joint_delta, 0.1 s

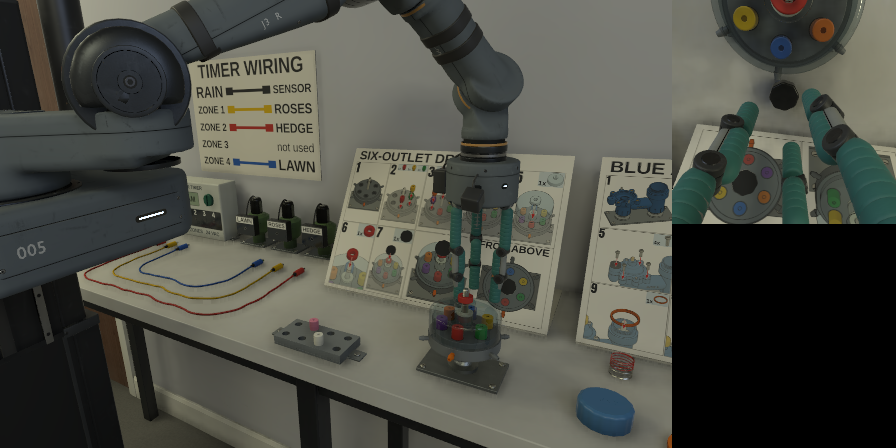R joints -30 -25 57 79 -14 51 -97, 447 444 86, 0 -1 -100, -64 -77 1, 44. Torso joints 823. Base. Camera 614 -211 388, -52 81 -28, 85 53 -4

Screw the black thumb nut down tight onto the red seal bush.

R504495529503512459512500 B500500500
